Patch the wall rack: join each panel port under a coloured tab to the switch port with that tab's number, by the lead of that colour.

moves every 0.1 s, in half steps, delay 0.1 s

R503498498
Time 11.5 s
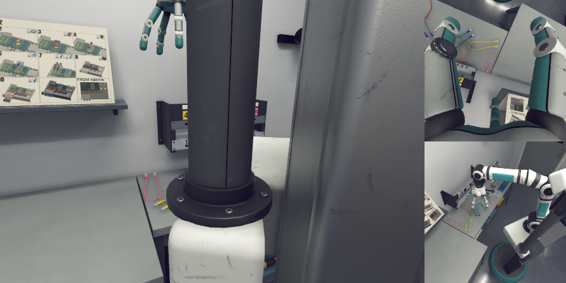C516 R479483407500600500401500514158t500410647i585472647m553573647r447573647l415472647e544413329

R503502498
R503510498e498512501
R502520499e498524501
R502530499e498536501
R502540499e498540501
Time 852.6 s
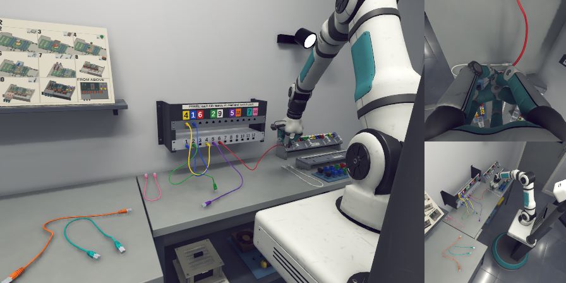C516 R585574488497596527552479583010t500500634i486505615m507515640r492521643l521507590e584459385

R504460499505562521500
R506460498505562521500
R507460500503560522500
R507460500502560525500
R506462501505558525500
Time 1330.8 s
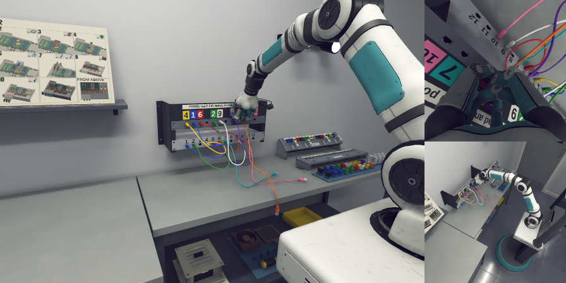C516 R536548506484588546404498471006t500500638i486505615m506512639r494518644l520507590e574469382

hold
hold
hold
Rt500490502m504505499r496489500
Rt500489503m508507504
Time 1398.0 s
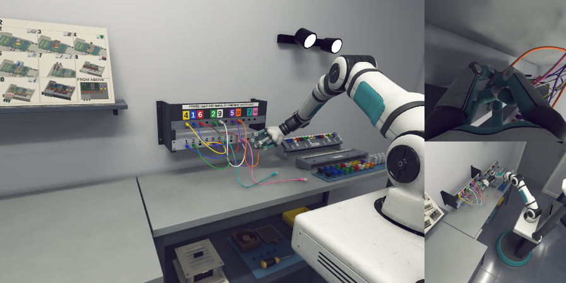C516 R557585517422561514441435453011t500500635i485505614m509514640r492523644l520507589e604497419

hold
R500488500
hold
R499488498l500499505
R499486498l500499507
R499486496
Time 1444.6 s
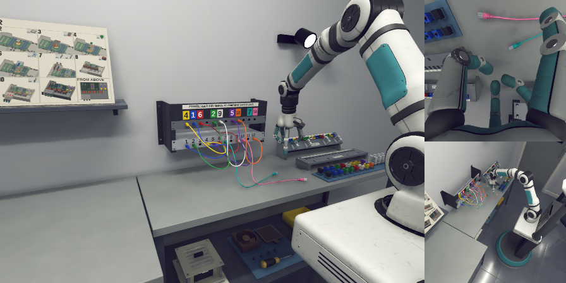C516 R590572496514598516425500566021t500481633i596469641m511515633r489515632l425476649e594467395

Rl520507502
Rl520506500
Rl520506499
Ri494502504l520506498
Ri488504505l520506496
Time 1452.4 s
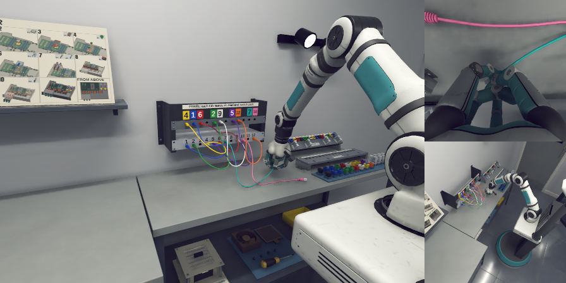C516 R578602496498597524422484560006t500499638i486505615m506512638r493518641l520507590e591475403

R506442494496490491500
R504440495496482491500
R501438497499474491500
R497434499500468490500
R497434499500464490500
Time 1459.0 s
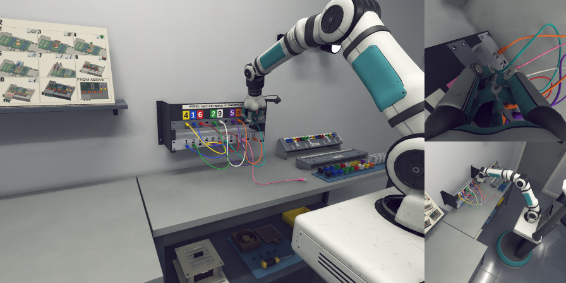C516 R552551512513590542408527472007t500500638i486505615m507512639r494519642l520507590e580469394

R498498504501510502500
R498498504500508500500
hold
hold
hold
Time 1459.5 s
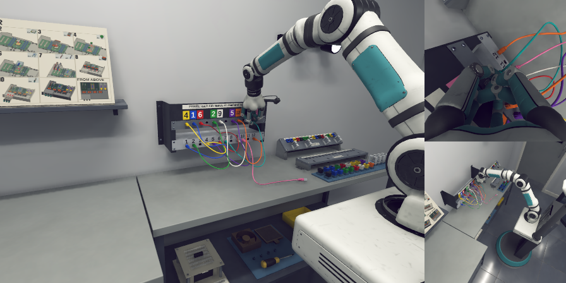C516 R552550511515589543407527476007t500500638i486505615m507512639r495519642l520507590e580469393

Rr499491497
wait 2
R498498504499494503500
R498498504501486504500
R496496505499486503500
R493496504499492503500
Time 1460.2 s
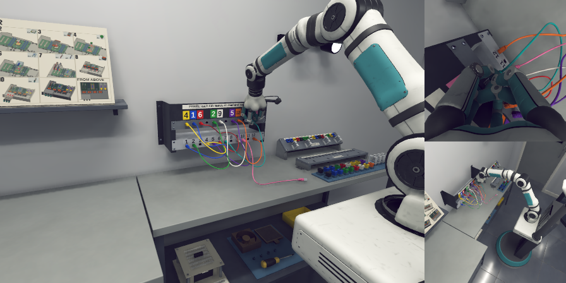C516 R552551512510589544408525470007t500500638i486505615m507512639r494520642l520507590e581468393

R492496503502494503500m495489492r501490496
R491494504503496505500
R491492504503498505500
R491490504506498506500r501491496
R489490502509498506500
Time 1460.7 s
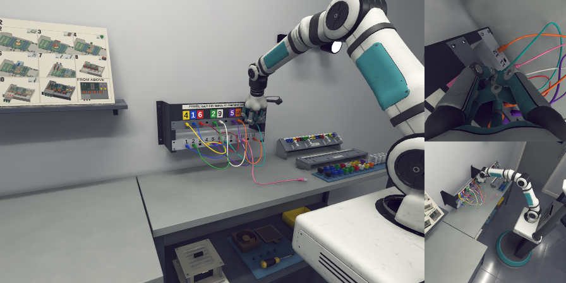C516 R552550512506589545409523467007t500499638i486505615m507513639r494520642l520507590e582468392

R489490502
R489490502505500504500
hold
Rr501492497
hold
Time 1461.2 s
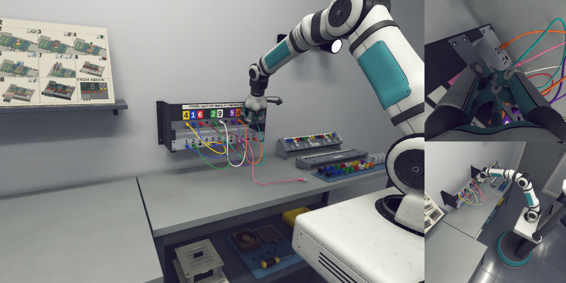C516 R551550512504588548408522468008t500499638i486505615m506513638r493519642l520507590e583466390

Rr500493497
R494494502
hold
R492492503505500504500r500493497
R492490503509500506500
R492490503510502508500
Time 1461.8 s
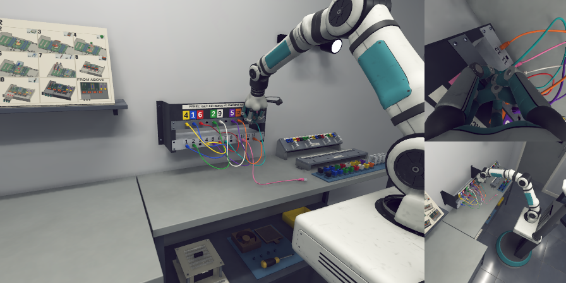C516 R551550512504587548408522468008t500499638i486505615m506513638r493520643l520507590e583466390

R489488502510502508500
hold
hold
hold
R497494502
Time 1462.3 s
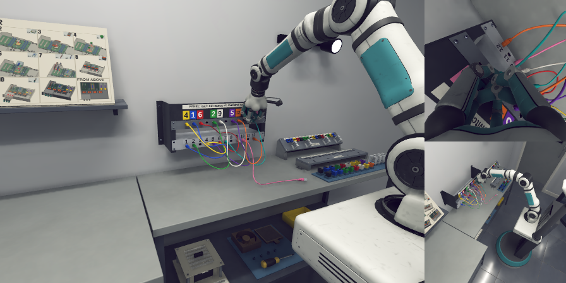C516 R551549512502585552406520471008t500499638i486505615m506514638r493520643l520507590e583465388

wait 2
R496494505504500502500
R494492506505498504500
R494492509506498506500
R492494510508498504500
R497498509
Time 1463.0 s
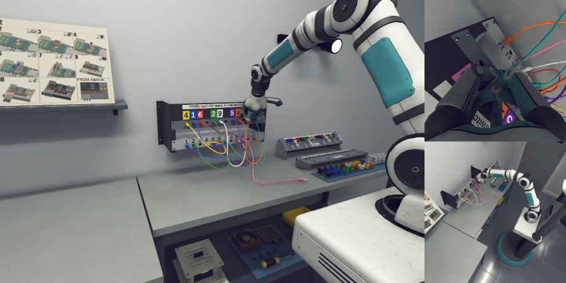C516 R550548513500584554406519470010t500505633i486505615m507514639r494518642l521507590e584464388

R498498508505500504500
R498498511505500504500r498495499
hold
Rr497496499
R501500502500500500500
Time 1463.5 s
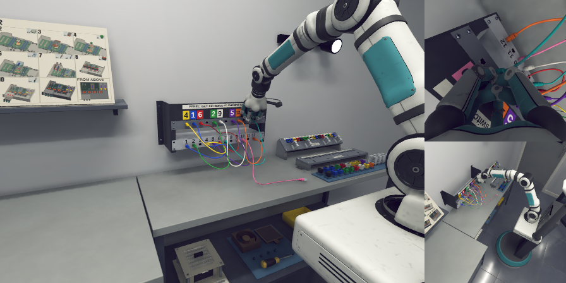C516 R549548514497582558407518469009t500505633i486506614m510512638r498516640l521508589e584464387

hold
hold
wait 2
R499498506501504502500
R497498509503506501500
R496498512506504501500
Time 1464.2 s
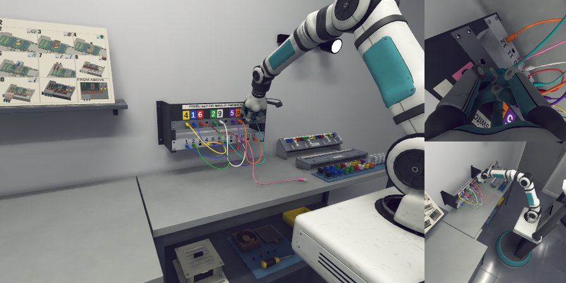C516 R549548514496582558407518469009t500506632i486506614m510512638r498517640l521508589e584464387

R496498515r497497500
hold
Rm493493495
R497498514
hold
hold
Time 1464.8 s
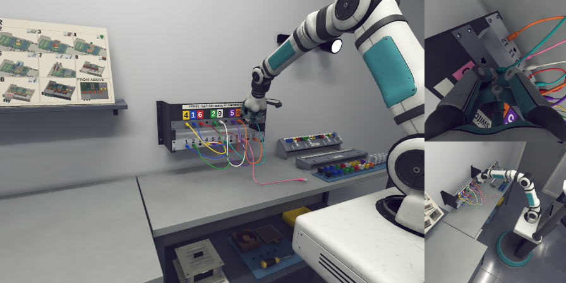C516 R549548514497580559406518470011t500507631i486507613m512510638r500518640l521508588e584464387

R498498511r496497500
R500498507m493495496
R501500504500502500500
R499500503
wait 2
Rm494495496
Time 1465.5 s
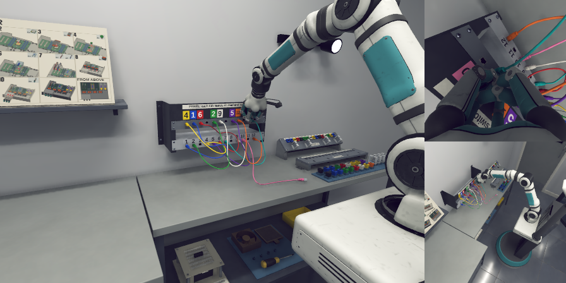C516 R549548514497581559406518470012t500508631i486507613m511510638r500518640l521508588e584463387

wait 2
Rt500499504m503506500r494504500
Rt500499503m501507499r488500500
R499498503t500500501m502508501
R499498503m504508503r487502502
Rt500501498m503505503r485504505
Rm502502502r484506506
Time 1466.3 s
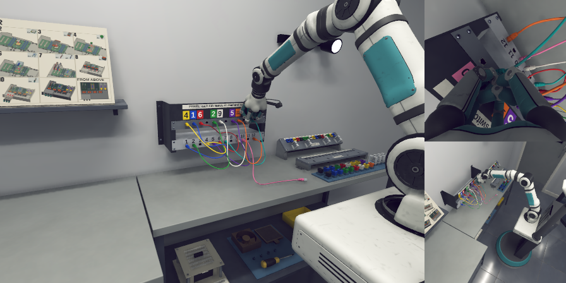C516 R549548514497581559406518470016t500507633i486506614m514518639r499519638l521508588e584463387

hold
Rr484506507
Rt500502499r484506506
Rr484506506
Rt500502499r484506506
Rt500502499
Rt500501500
R497492502496500505500r484506506
R496488501491496508500
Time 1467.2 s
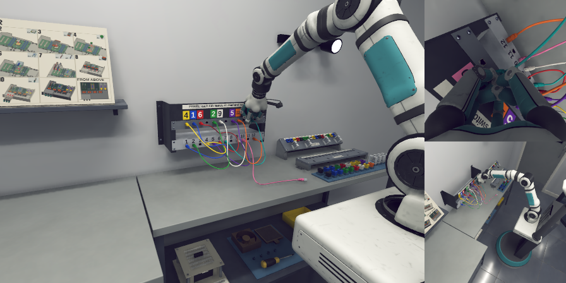C516 R550548514497581559406518470019t500506634i486506614m516520641r497520640l521508588e584463387

R498486501490496510500t500501500r483506506
R499486498490496510500t500501501
Rt500501500r483506505
R497492502498500504500t500502497r484505504
R498494504t500501497
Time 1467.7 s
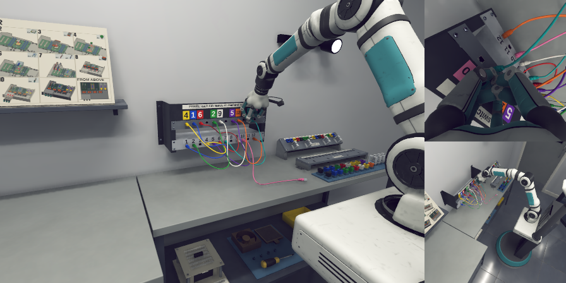C516 R549546512489585552407510464021t500506636i486505614m516520641r491523643l521507589e586463387

Rt500502497r485504503
Rt500498501r485503502
Rt500489504r486503502
Rr486503502
Rt500489504
Rt500489503r485504504
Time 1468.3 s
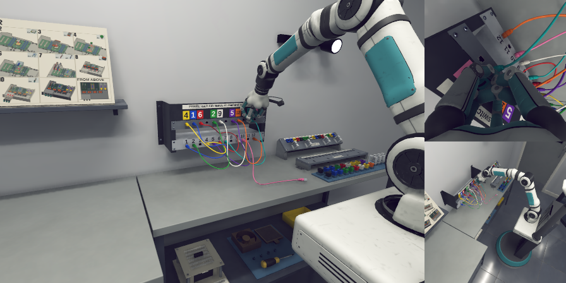C516 R549546512488585552407509464018t500498637i486505614m516520641r491522642l521507589e586463387

Rt500489503r485505505
Rt500489502
Rt500489501
Rr485505504
Rt500496499r485504504
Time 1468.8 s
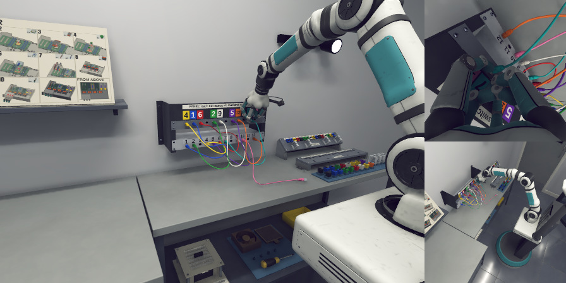C516 R549546512488585552407509464030t500482641i486505614m516520641r490523643l521507589e586463387

Rt500501498
Rt500502498
Rt500500501r488503503
R498496504498500501500t500492506
R499500506494492506500t500492507
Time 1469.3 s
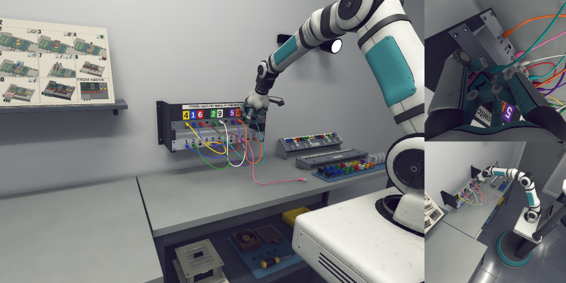C516 R549546512488585552407509464031t500480640i486505614m516520641r490523643l521507589e586463387

R501504504491482511500
R502504503487476513500
R505504504487476513500
R502506503491480511500r491503502
R500506500494488509500r491502502
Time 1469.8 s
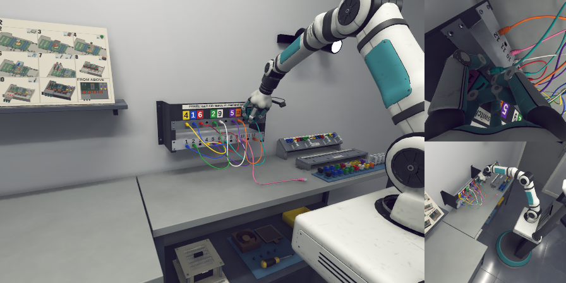C516 R549548513473587542414498448039t500472647i486505614m516520641r485524645l521507589e589465391

R500506500496494505500r491502502
R498506501498498504500r491503502
R498506501497500502500r490503502
R498504501498500501500
Rr489502502
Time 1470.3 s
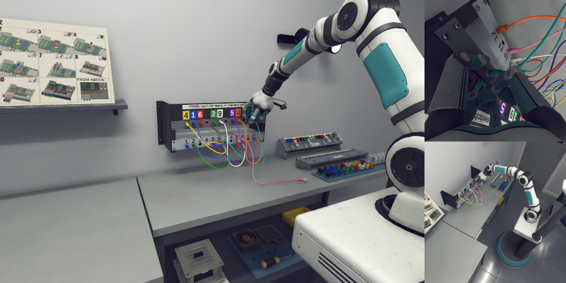C516 R549549513466587537418492443040t500472647i486505614m516520641r482525645l521507589e590467394

Rr489502502
hold
hold
R499500498499504496500r488503502
R501500497500506493500
R498502497502508492500
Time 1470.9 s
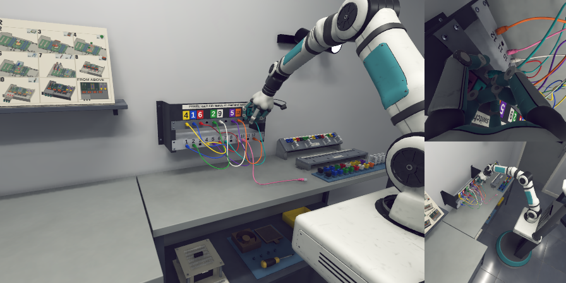C516 R550549513468587537418494443041t500472647i486505614m516520641r480526645l521507589e590467394

R498502497502508492500
R499502498501506494500r489503502
Rr489503502
hold
Rr489502502
hold
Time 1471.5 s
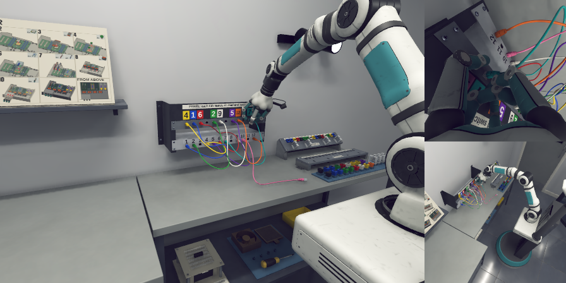C516 R550550512473588539416498446043t500471647i486505614m516520641r478526646l521507589e589466392

hold
Rt500512502m494494501r496503502
Rt500521494m491490495r500502501
Rt500529484m490488493r501502501
Rt500530477m490487490r506493501
Rt500525479m492489492r507490499
Rt500523479m492488490r509485492
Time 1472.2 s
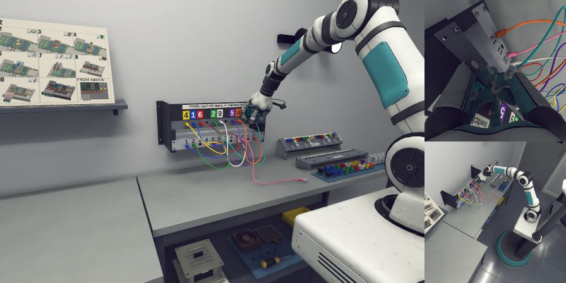C516 R550550512473588539415498447019t500495638i486505614m508512637r481527647l521507589e589466392

Rt500523474r507490492
Rt500524470
Rt500524473
hold
Rm495484491
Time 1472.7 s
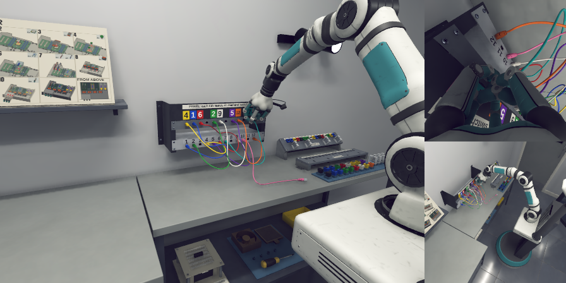C516 R550550512474589539415498447010t500500636i486505614m506515637r487518642l521507589e589466393

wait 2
R496494498500500500500
R497496499
R498496501502502499500
R499496503
R498496504501502502500r504493496
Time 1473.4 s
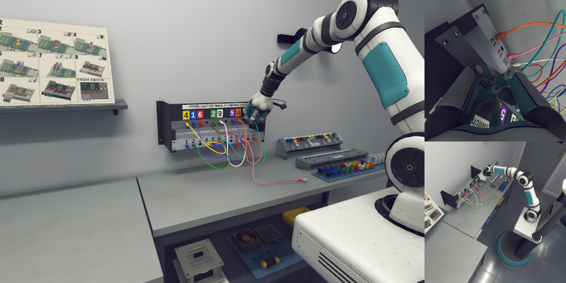C516 R551550512475589539415499448012t500502636i486505614m506516637r487519643l521507589e589467393

R496496505
R496494508
R494494509503500501500
R493494512
hold
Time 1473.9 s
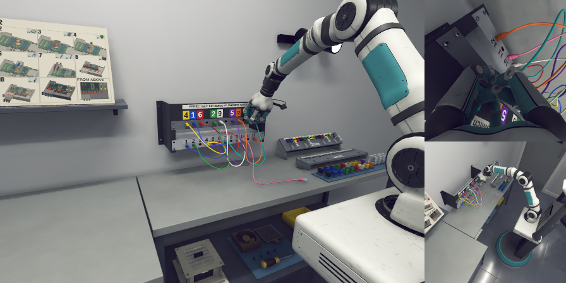C516 R551551513475589539414498448012t500502636i486505614m506516637r488520642l521507589e589467394

R494492509
hold
hold
hold
hold
R497494502
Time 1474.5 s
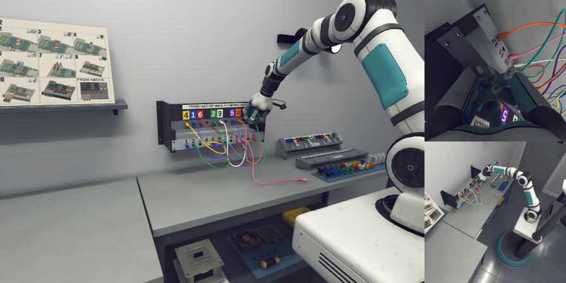C516 R551551514475589539414498448013t500502636i486505614m506517637r488520642l521507589e589468394

R497496499
R499496496500502500500
R503498493
hold
hold
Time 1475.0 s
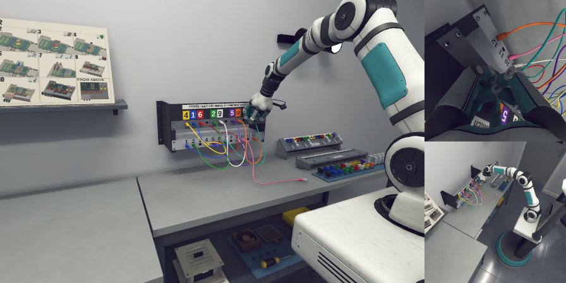C516 R551551513475589539414498449013t500502636i486505614m506516637r487520643l521507589e589467393

R501498494
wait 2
Rt500494502m504505499r502493501
Rt500489504m507504502r501493501
Rm513506506r501492500
Rt500489503m507501504r501492500
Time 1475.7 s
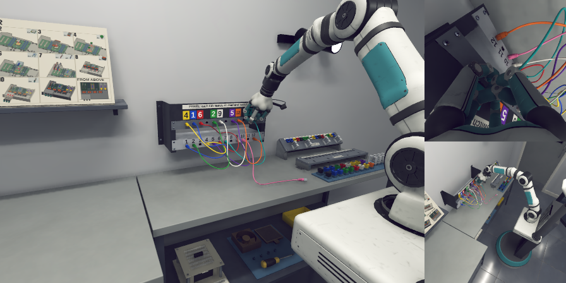C516 R551551513475589539414498449016t500496638i486505614m509519637r486518645l521507589e589467393

Rt500489502m500499502r502493500
Rt500489502m496498501r504495500
Rt500492501r504497501
R504500499497500499500t500497499r505499500
Rt500500498r504500499
